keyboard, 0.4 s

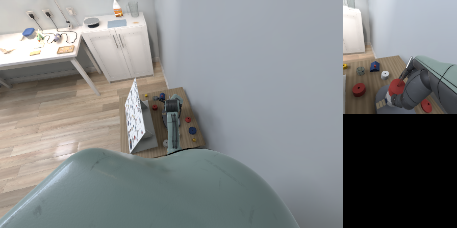R -8 730 528, -28 94 18, 55 0 83, 28, tips 19 23 149, 19 87 150, 8 54 76, -14 51 68. Base. Head 35 58. Camera 1609, 0 85 53, 100 0 0

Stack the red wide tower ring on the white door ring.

> f34 q1 x15
